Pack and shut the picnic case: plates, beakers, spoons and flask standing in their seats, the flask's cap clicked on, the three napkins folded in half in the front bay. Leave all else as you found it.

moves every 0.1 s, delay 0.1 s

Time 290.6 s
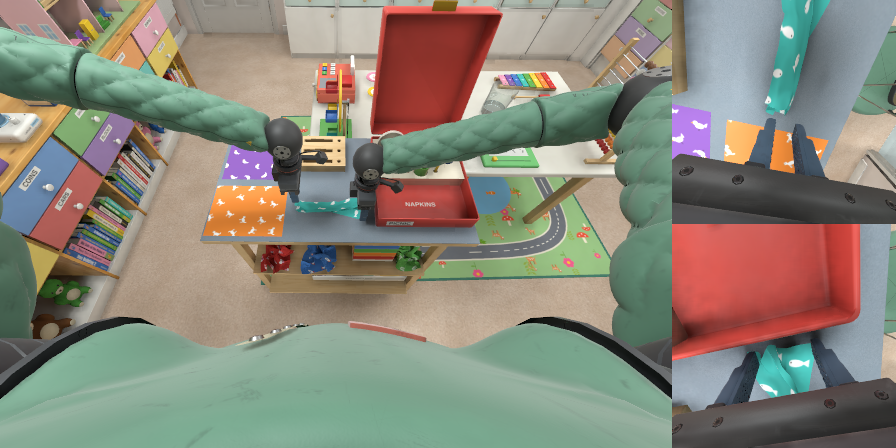C561 R523677360500600500499500400069e639573345 L473660360500600500499500400022e361549343 E500560

hold
hold
R500503498500500500506
hold
hold
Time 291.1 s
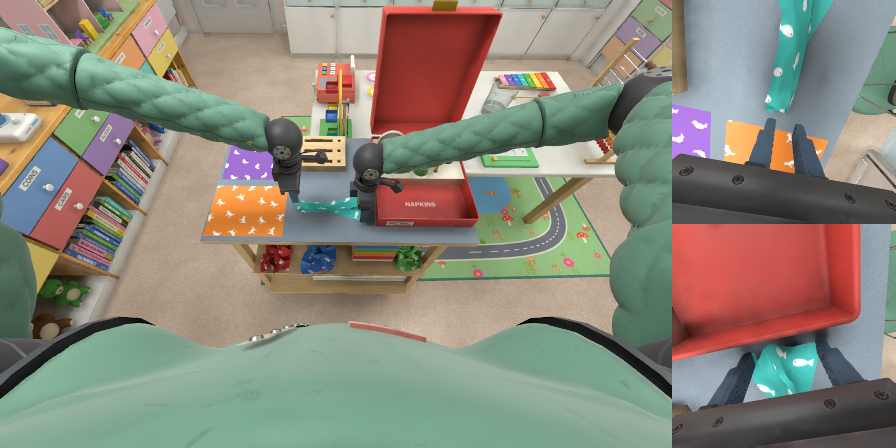C561 R523677360500600500499500400075e639573345 L473660360500600500499500400022e361549343 E500560

hold
R501503499500500500505
hold
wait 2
R501503499500500500506
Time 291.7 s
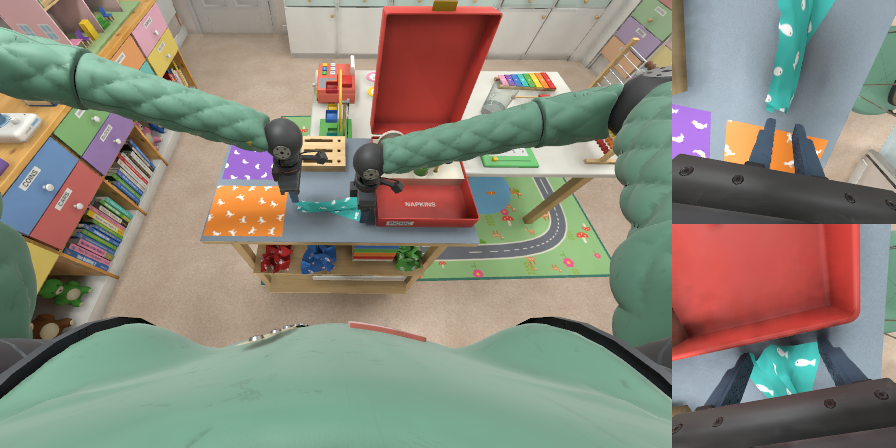C561 R523677360499600500499500400080e639573345 L473660360500600500499500400022e361549343 E500560

hold
hold
hold
R500503498500500499505
hold
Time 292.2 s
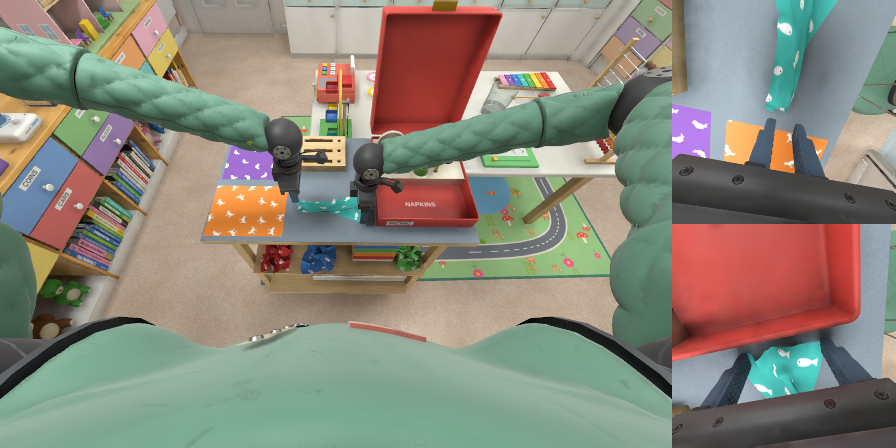C561 R523677360499600500499500400085e639573345 L473660360500600500499500400022e361549343 E500560

hold
hold
R501503499500500500505
hold
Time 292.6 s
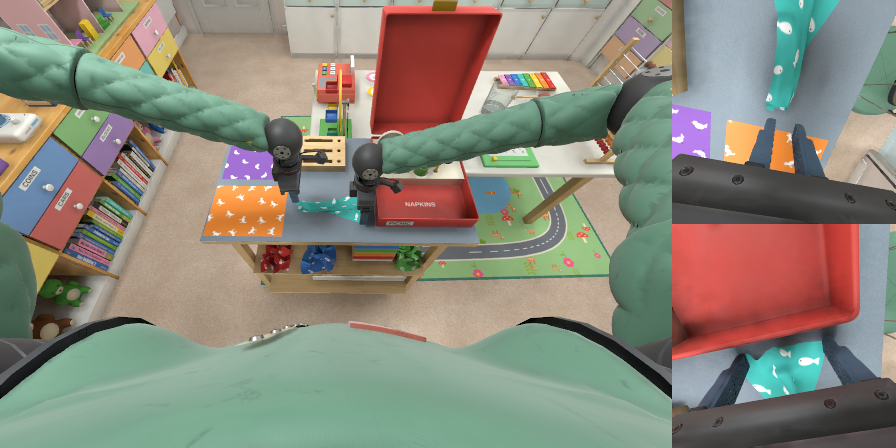C561 R523677360500600500499500400090e638573345 L473660360500600500499500400022e361549343 E500560

hold
hold
R501504499500500500506
hold
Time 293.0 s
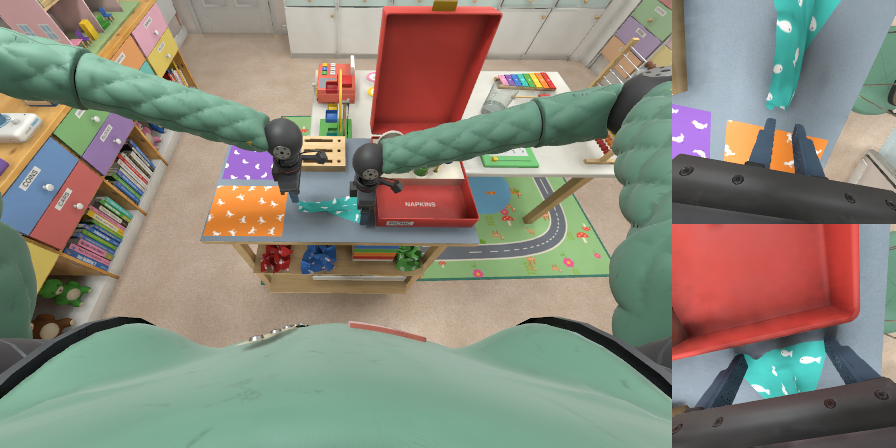C561 R523677360500600500499500400100e638573345 L473660360500600500499500400022e361549343 E500560

hold
hold
R501504498500500500505
hold
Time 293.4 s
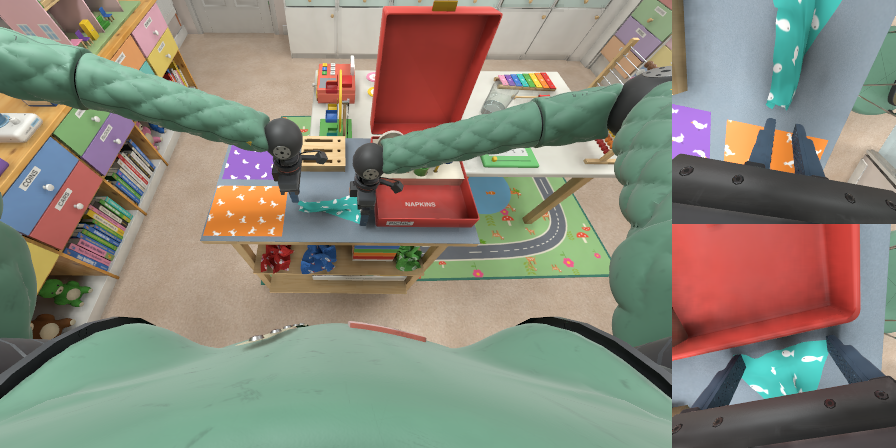C561 R523678360500600500499500400104e639574345 L473660360500600500499500400022e361549343 E500560

hold
hold
R501504499500500500506
hold
hold
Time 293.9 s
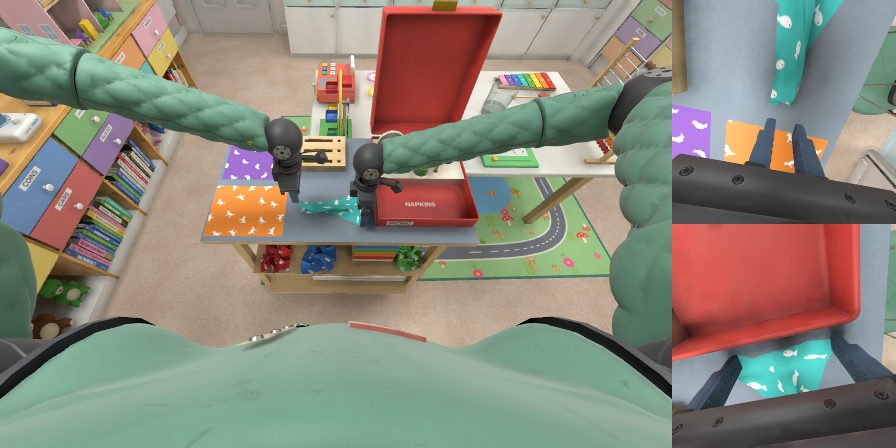C561 R523677360499600500499500400110e639574345 L473660360500600500499500400022e361549343 E500560

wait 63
R501503498500500499495
R501503498500500499490
R500502499
R501501499
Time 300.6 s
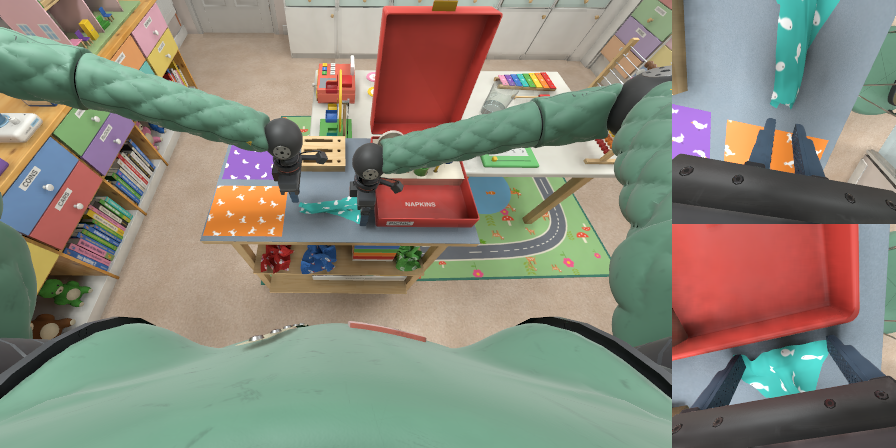C561 R523677360500600500499500400100e639573345 L473660360500600500499500400022e361549343 E500560

R501499499
R501497499
R500493499
R499490499500500500481
R498488500e498494503
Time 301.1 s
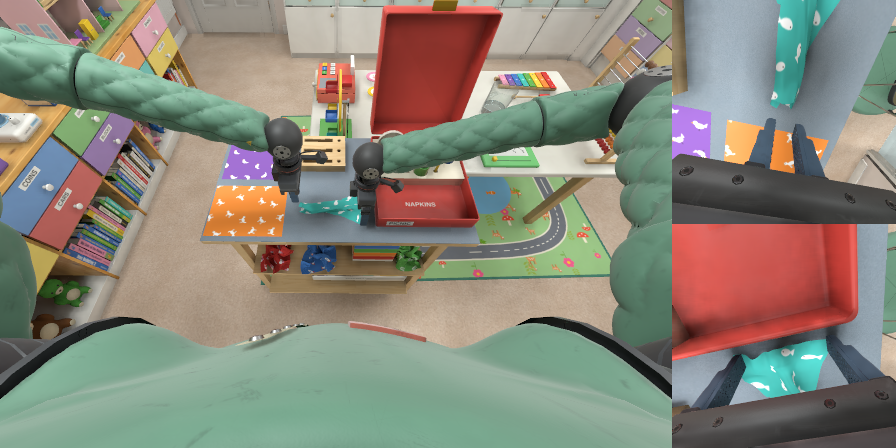C561 R523676359500600500499500400100e639573345 L473660360500600500499500400022e361549343 E500560

R497489500500500500468e496494504
R497492501
R497496502
R498498501
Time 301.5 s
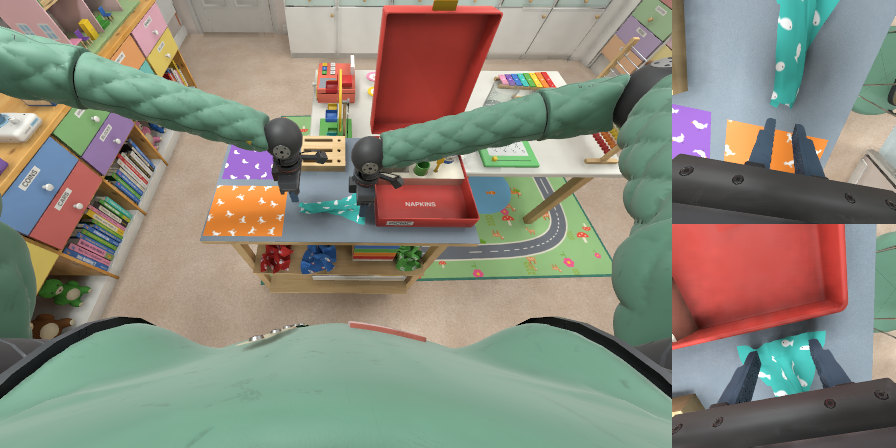C561 R522672360500600500499500400060e638570346 L473660360500600500499500400022e361549343 E500560

L500499499
hold
hold
R501501501500500500486
R502504502
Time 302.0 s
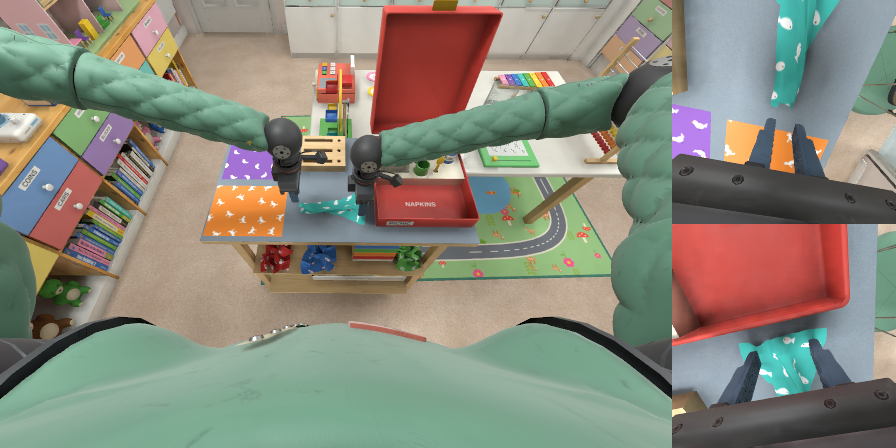C561 R522672361500600500499500400060e638570346 L473660360500600500499500400022e361549343 E500560

R502507501
R501508500
R500508499
R500507499
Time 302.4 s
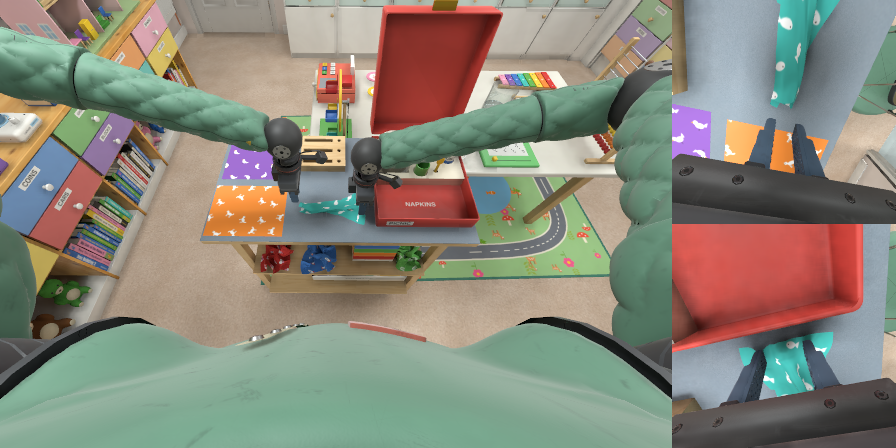C561 R522676361500600500499500400046e638572346 L473660360500600500499500400022e361549343 E500560

R500506499
R500504499
hold
R501503498500500500506
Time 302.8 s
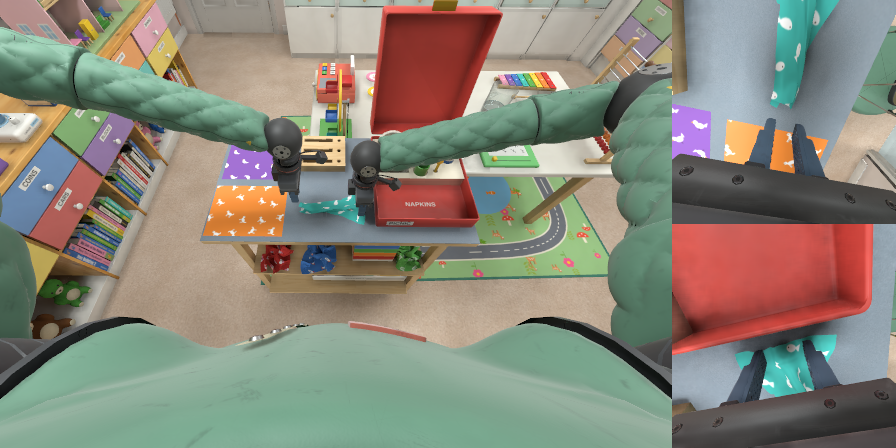C561 R522677362500600500499500400046e637573346 L473660360500600500499500400022e361549343 E500560

hold
hold
hold
R501503499500500500507
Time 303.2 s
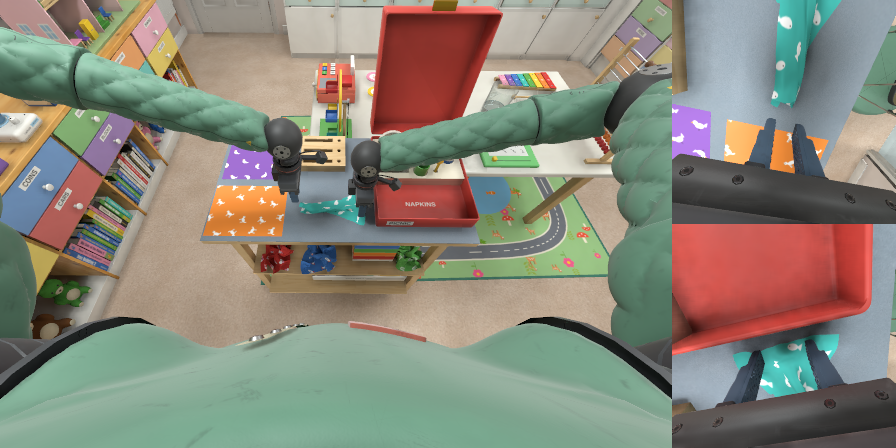C561 R522677362500600500499500400051e637573346 L473660360500600500499500400022e361549343 E500560

hold
R501503499500500500507
hold
R500503499500500500507
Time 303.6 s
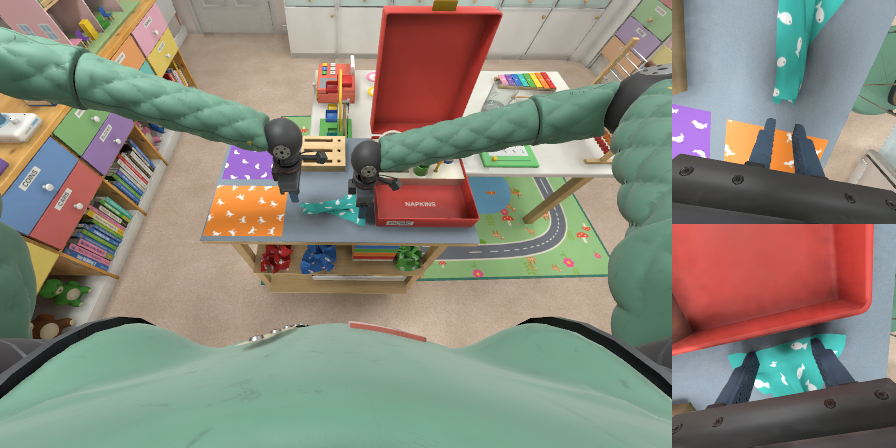C561 R522677362500600500499500400064e637573346 L473660360500600500499500400022e361549343 E500560

hold
R501503498500500500507
hold
R501503498500500500506
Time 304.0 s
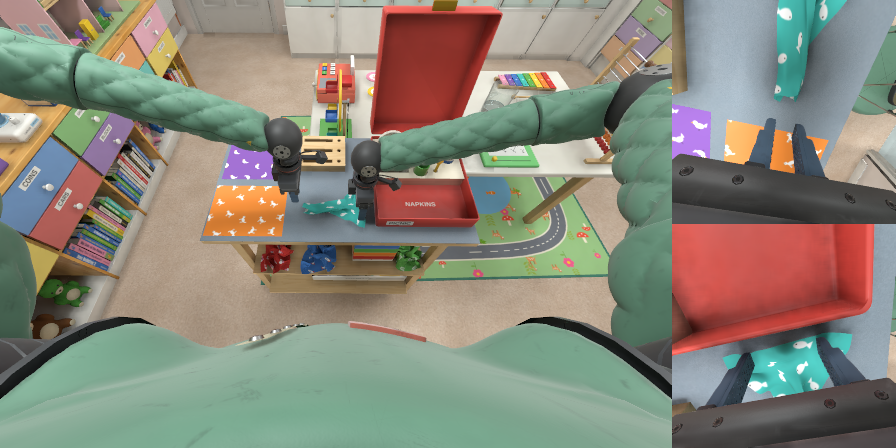C561 R522677362500600500499500400077e637573346 L473660360500600500499500400022e361549343 E500560

hold
R501503499500500500507
hold
R500503499500500500507
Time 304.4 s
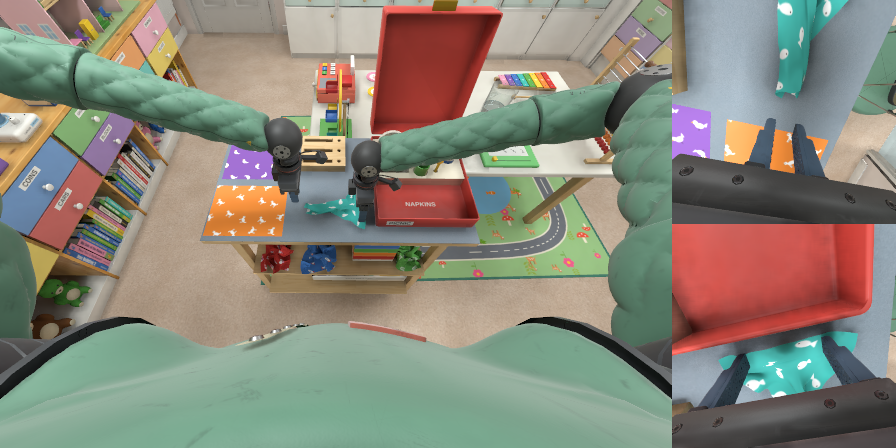C561 R522677362500600500500500400089e638573346 L473660360500600500499500400022e361549343 E500560

hold
hold
hold
L502504499500500500496
L504510500500500500489
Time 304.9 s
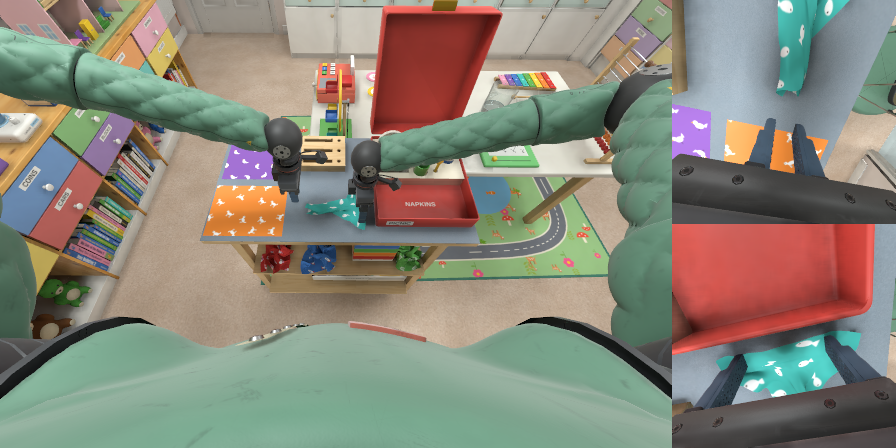C561 R522677362500600500500500400095e637573346 L473660360500600500499500400022e361549343 E500560

L506516500e511511508
L507518501500500500496e513511509
L508520500
L508519500501500500495
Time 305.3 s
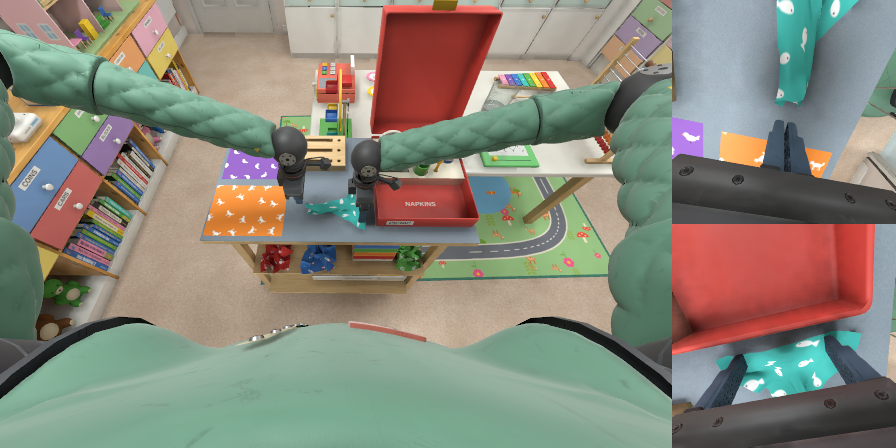C561 R522677362500600500500500400096e637573346 L475667361500600499499499400003e364553345 E500560

L507516500
L505511500
L502505500
hold
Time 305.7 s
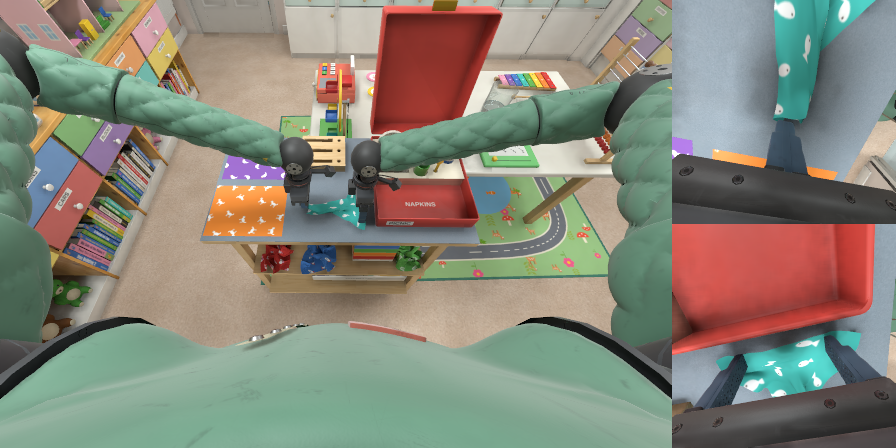C561 R522677362500600500500500400095e637573346 L478674361500600500499500400000e368558348 E500560

L500499499
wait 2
L500502499
L500505499
L500506499
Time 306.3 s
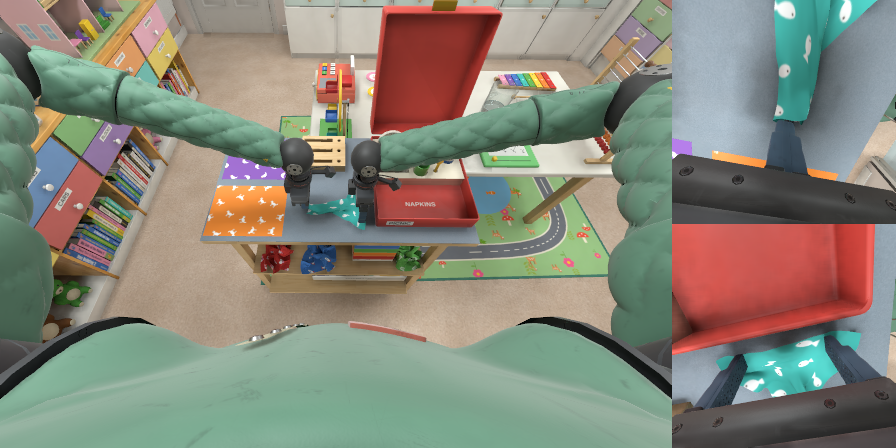C561 R522677362500600500500500400095e637573346 L478675361500600500499500400000e369559348 E500560

L500505499
L500504499
L500504499
hold
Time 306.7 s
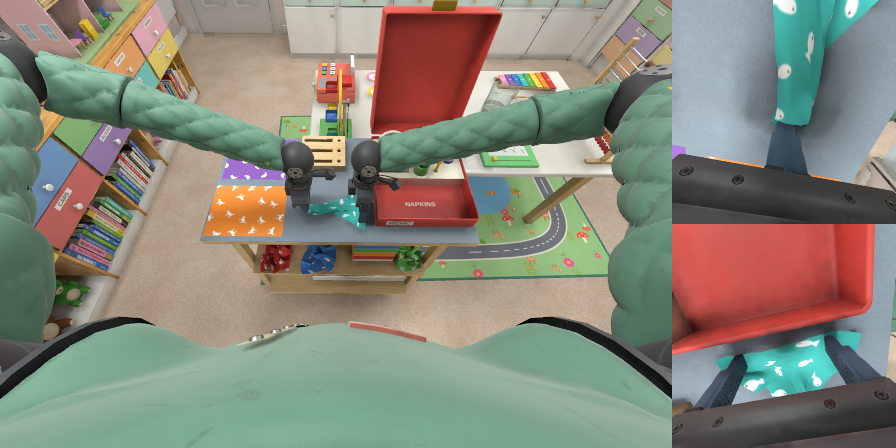C561 R522677362500600500500500400096e637573346 L478677361500600500499500400000e369560348 E500560

hold
L498503500
L496503500
L494503499
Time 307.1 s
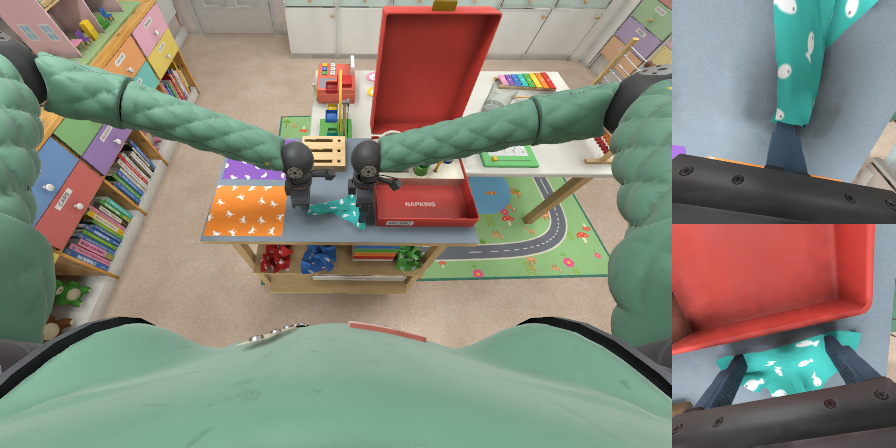C561 R522677362500600500500500400095e637573346 L477677361500600500499500400000e369561348 E500560

L492503499500500500500
L491503498e496499498
L490503498
L490503496
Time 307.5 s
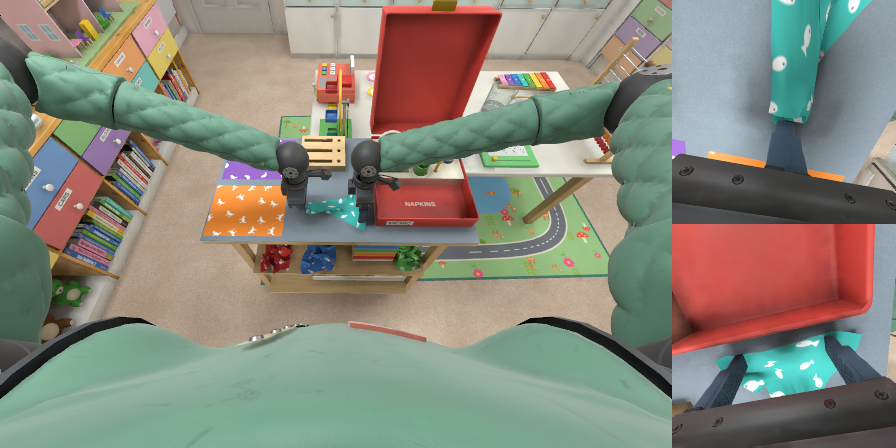C561 R522677362500600500500500400095e637573346 L475677361501600501499501400000e366560347 E500560

L491503495
L492503493
L492503491
L493503490
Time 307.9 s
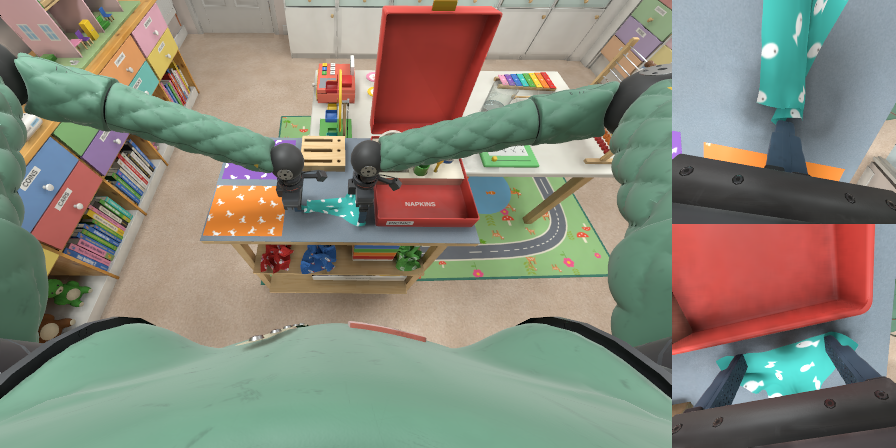C561 R522677362500600500500500400095e637573346 L472677360501600501499501400000e364559345 E500560

L493503489
L494503488
L495503488
L496503488
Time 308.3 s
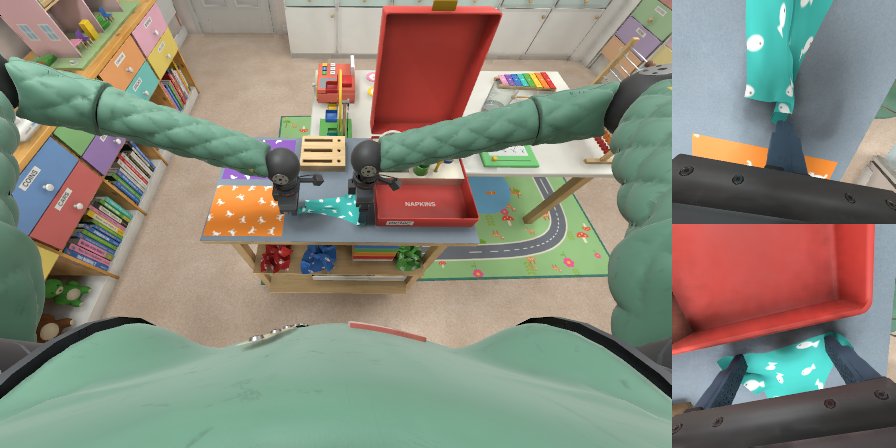C561 R522677362500600500500500400095e637573346 L470677356501600501499501400000e361560343 E500560

L496503488
L496503489
L497503490
L498503492
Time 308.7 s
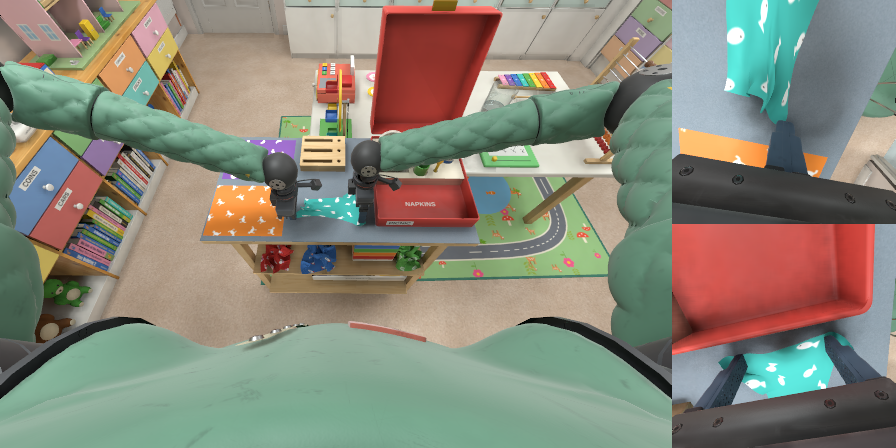C561 R522677362500600500500500400095e637573346 L469677352501600501499501400000e359560341 E500560

hold
hold
hold
L499503495
L499503492e504501503
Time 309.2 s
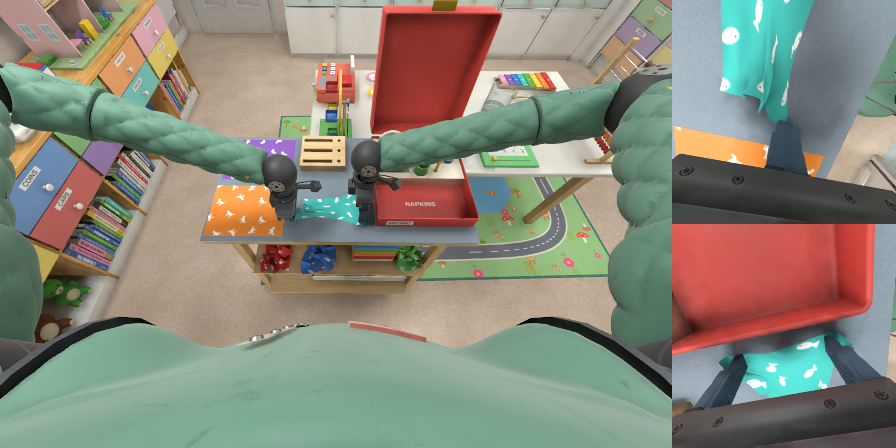C561 R522677362500600500500500400095e637573346 L469677351501600501499501400000e359561341 E500560

L498503489
L499503488
L499503487
L499502486
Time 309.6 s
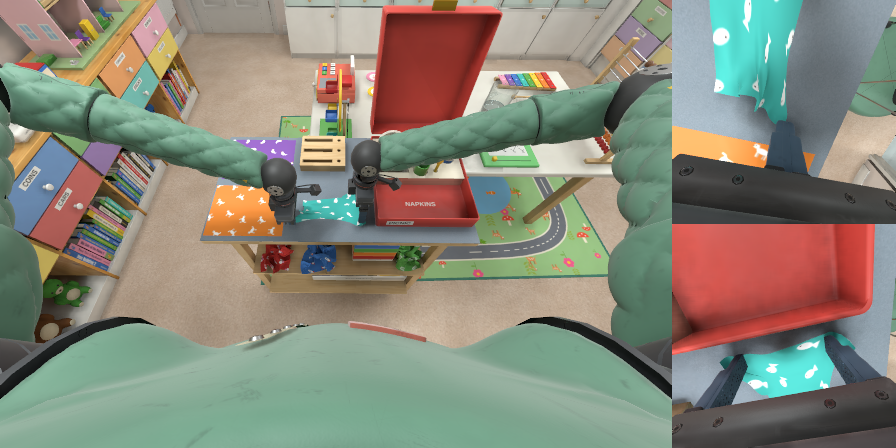C561 R522677362500600500500500400095e637573346 L469677348501600501499501400000e359560341 E500560

L498502486
L499502487
L499502488
L499502489
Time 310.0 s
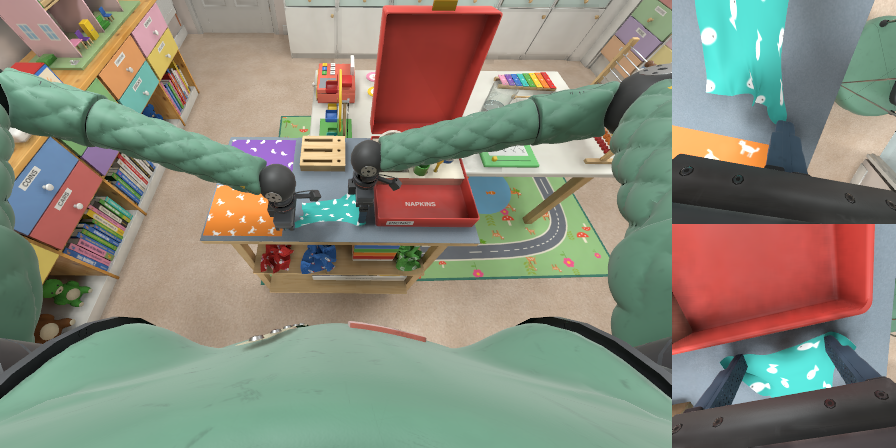C561 R522677362500600500500500400096e637573346 L468677343500600501499501400000e358561340 E500560

L499502492
L500502494
L500501495
L499499496
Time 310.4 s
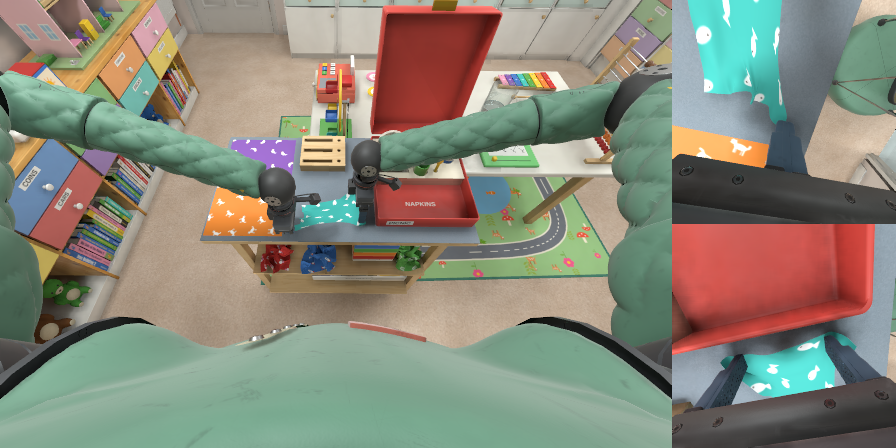C561 R522677362500600500500500400096e637573346 L468677341500600501499501400000e358562340 E500560

L499496498
L500492499e502494502
L502487503e503490503
L505483509e503488504
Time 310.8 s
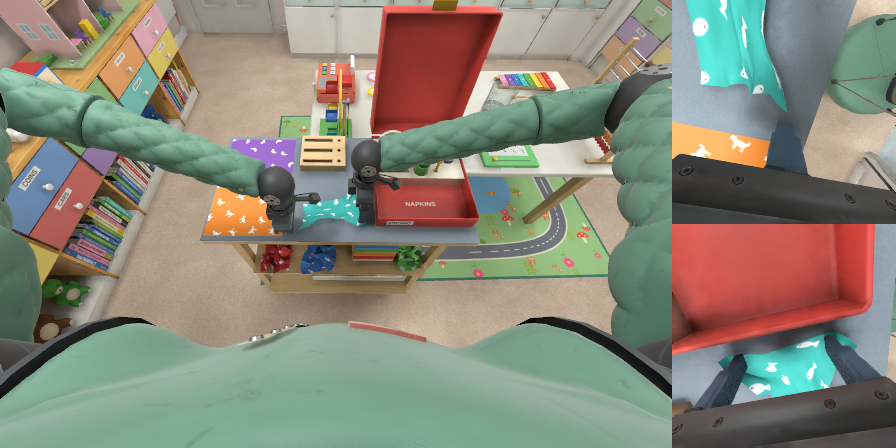C561 R522677362500600500500500400096e638573346 L468675340500600500499500400000e358561340 E500560

L509483522e509487508
L513486533
L515491542
L514496544
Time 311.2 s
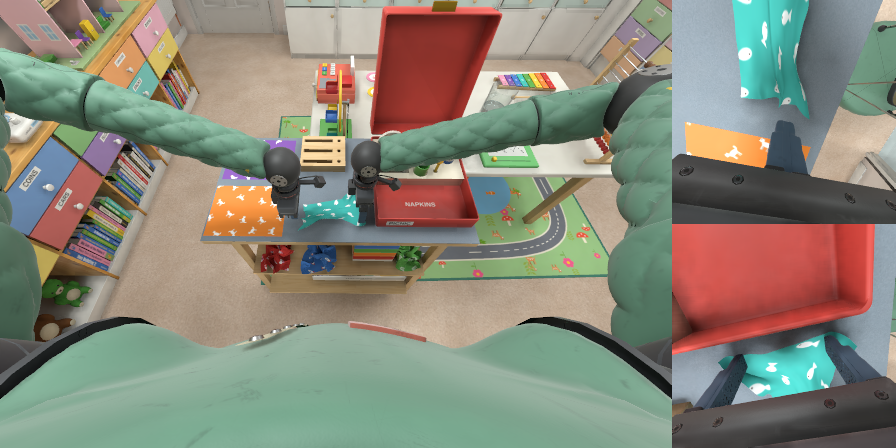C561 R522678362500600500500500400096e637573346 L472670351500600500499500400000e361556342 E500560

L511499535e517498512
L508499526
L505499513
hold
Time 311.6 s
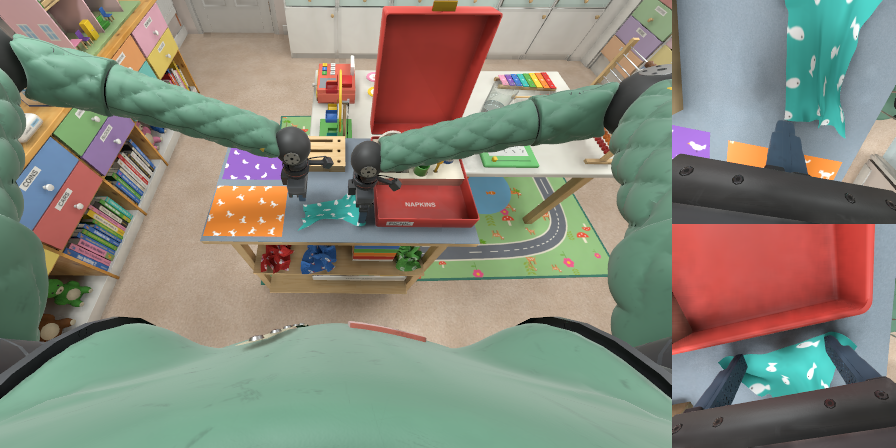C561 R522678362500600500500500400096e637573346 L476669365500600500499500400000e367555347 E500560

hold
hold
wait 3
L499499499
hold
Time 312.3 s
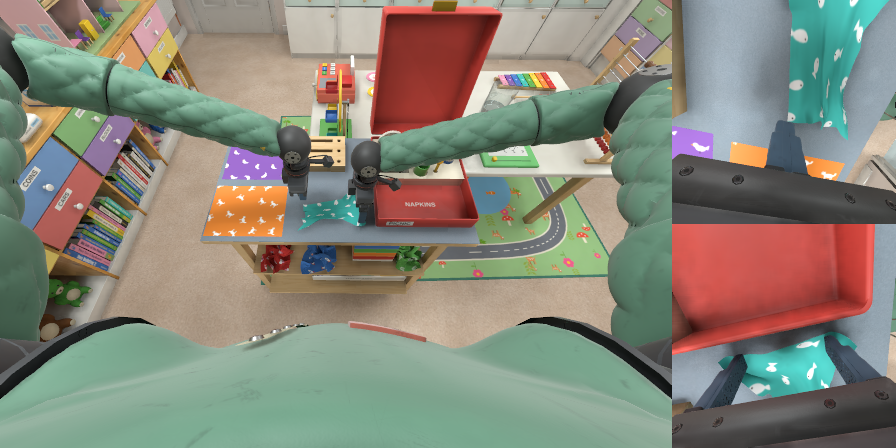C561 R522678362500600500500500400096e637573346 L477669366500600500499500400000e367555347 E500560

hold
hold
L502501494500500500510
L503502488500500500517
L504503483
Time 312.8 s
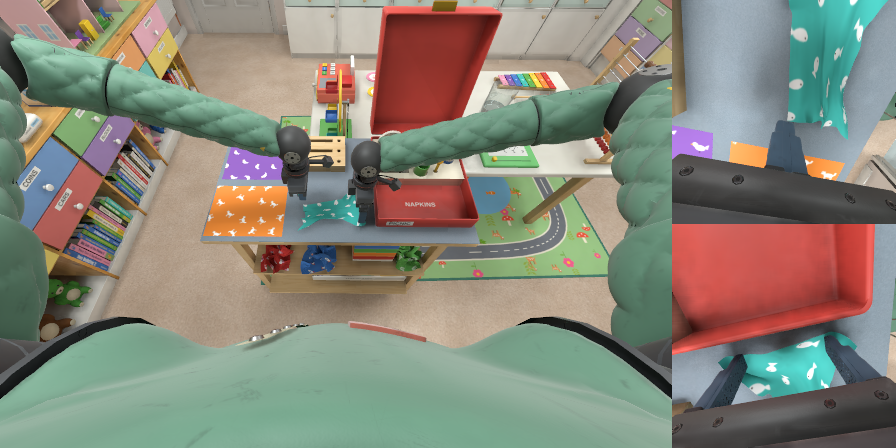C561 R522678362500600500500500400096e637573346 L477670365500600500499500400000e367555347 E500560

L505503481500500500510
L506504479
L506504480500500500505e507507504
L505503484e506504504
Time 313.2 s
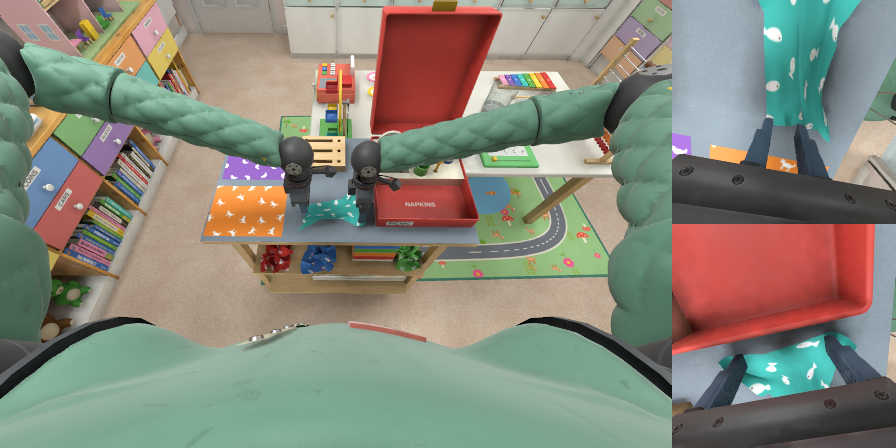C561 R522678362500600500500500400096e637573346 L479672357500600500499500400027e368558347 E500560

L503502488
L501500493
hold
hold
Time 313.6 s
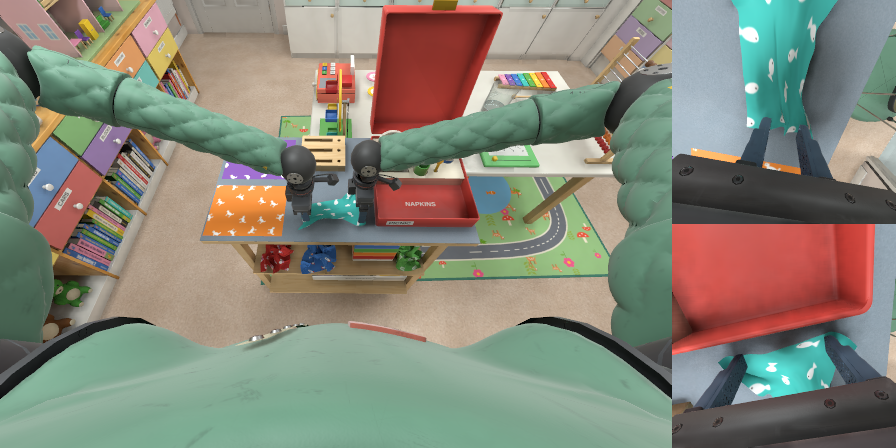C561 R522677362500600500500500400096e637573346 L480672352500600500499500400032e369558348 E500560

hold
L501504499
L501509499
L500510499
L499509500
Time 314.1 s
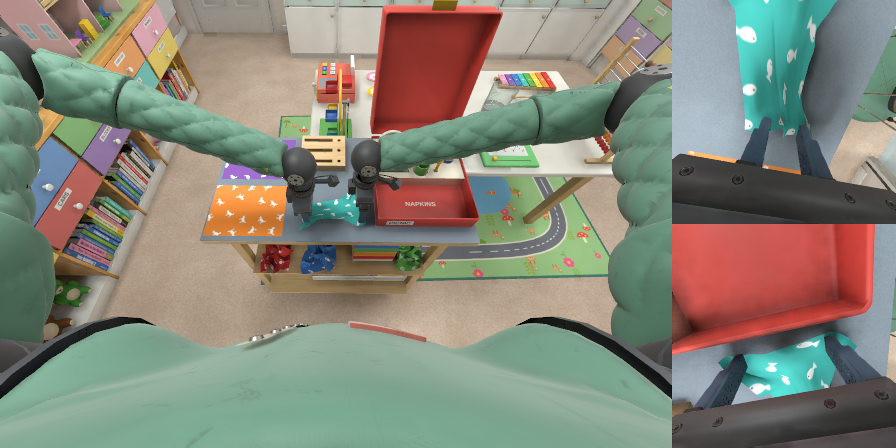C561 R522677362500600500500500400096e637573346 L480674352500600500499500400032e369560348 E500560

L500507500
L500506499
hold
L500504499500500500506
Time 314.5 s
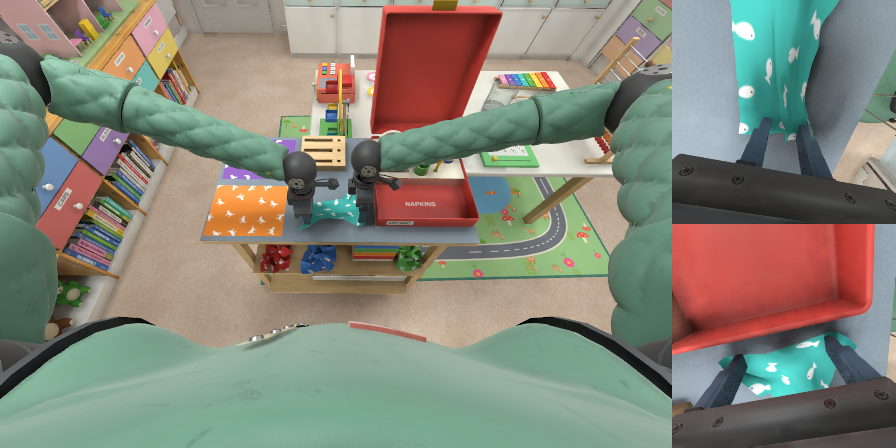C561 R522677362500600500500500400096e637573346 L480677353500600500499500400032e370562349 E500560

L498504500
L497504502500500500511
L496504503
L495504503500500500507
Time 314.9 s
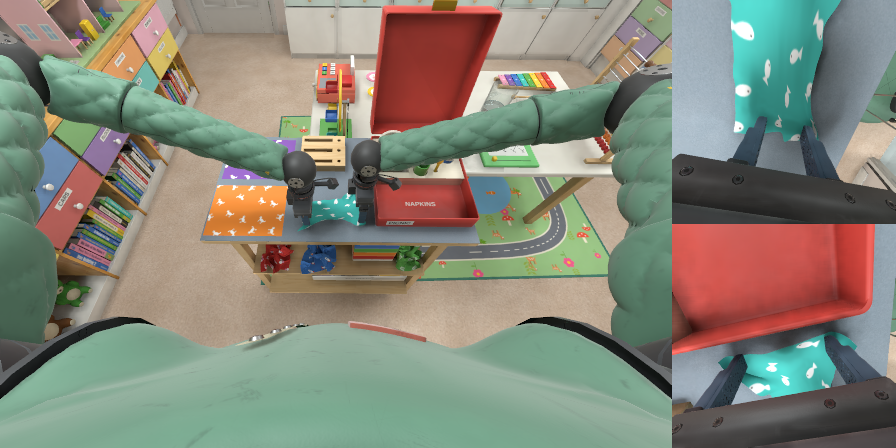C561 R522677362500600500500500400096e637573346 L480677353500600500499500400043e369562349 E500560

L495504504
L495504504500500500506
L495504504
L495504503500500501506
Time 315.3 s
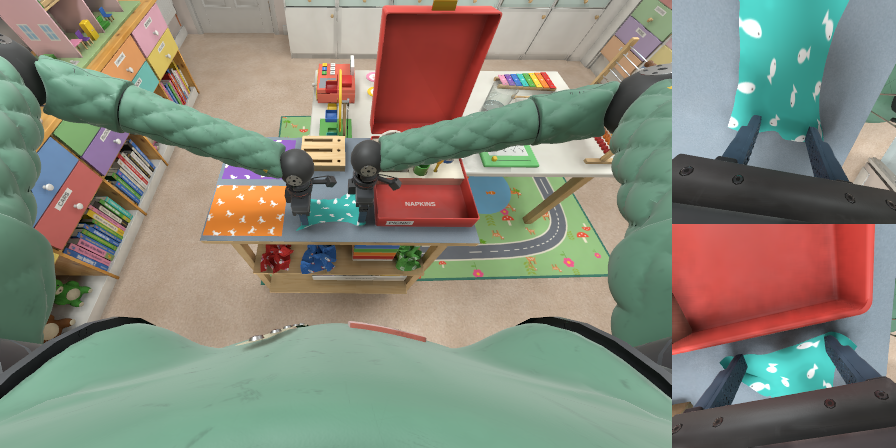C561 R522677362500600500500500400096e637573346 L478677355501600500499500400055e368561348 E500560

L495504503
L495504503500500500506e502499501
L494504504e501501500
L495504504500500501506
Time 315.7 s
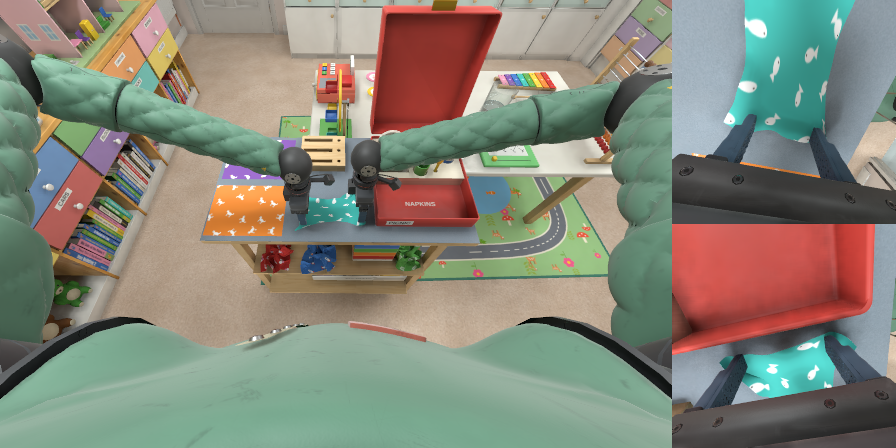C561 R522677362499600500500500400096e637573346 L477677357501600500499500400067e367560347 E500560

L495504503
L495504503500500500506
L494504504
L494504503500500500507
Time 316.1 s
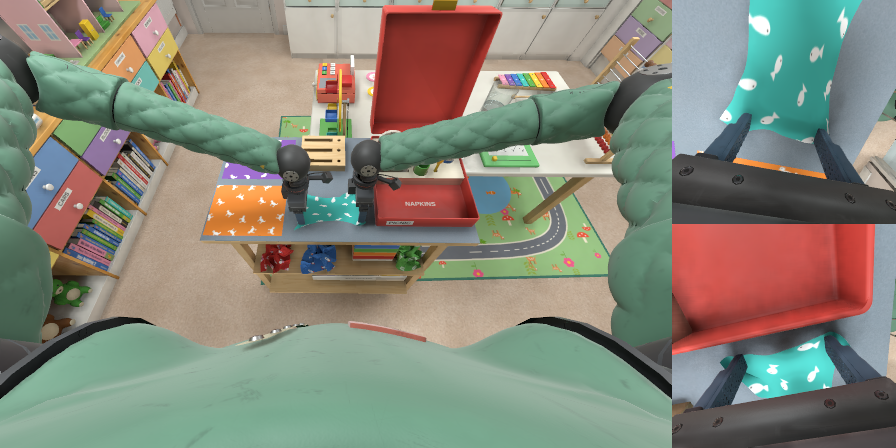C561 R522677362499600500500500400096e637573346 L476677358500600500499500400078e366560347 E500560

L494504503
L494504503500500501506
L494504504
L495504503500500501506
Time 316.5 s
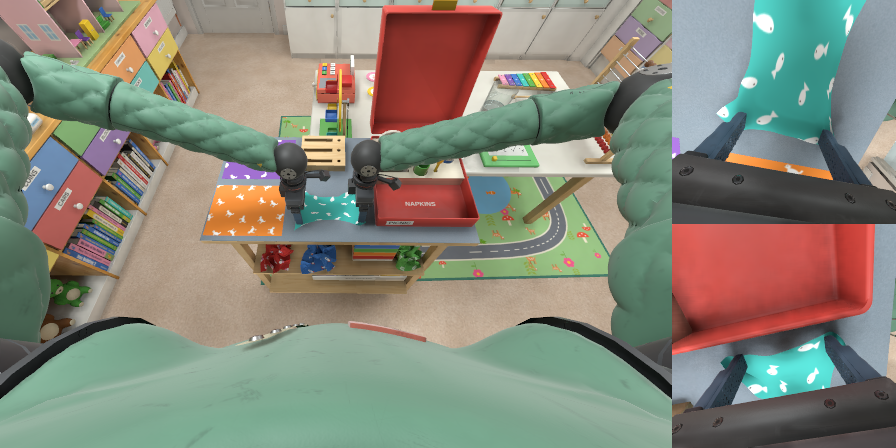C561 R522677362499600500500500400096e637573346 L474677360501600500499500400090e365559346 E500560

L495504503
L494504503
hold
hold
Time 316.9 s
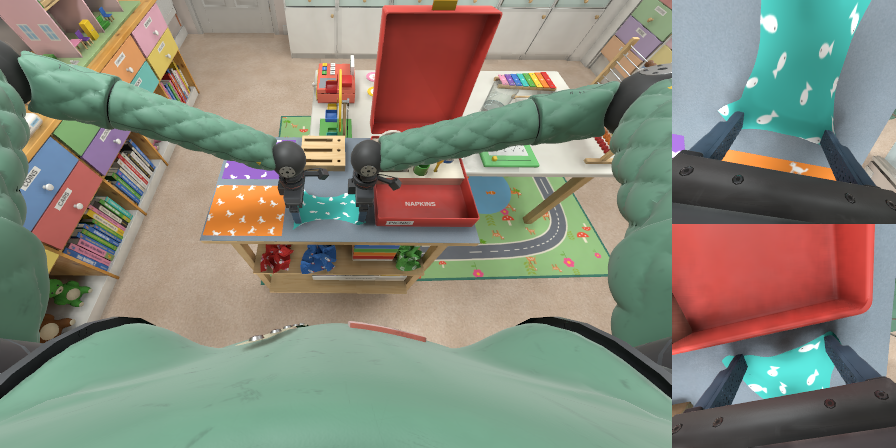C561 R522677362499600500500500400096e637573346 L473677361500600500499500400095e365559346 E500560

hold
R501502498 L498503500
R501501498 L499502500
R501499499 L500500500
R501498499 L500499499
R501495499 L500496499
